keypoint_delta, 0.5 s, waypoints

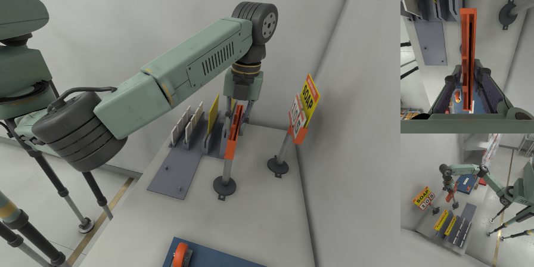R 105 298 429, 0 100 0, 96 1 -28, 23. Base. Camera 562, 1 61 79, 100 -2 0

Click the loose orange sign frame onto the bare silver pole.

R499508500510500498494500502 B500500500
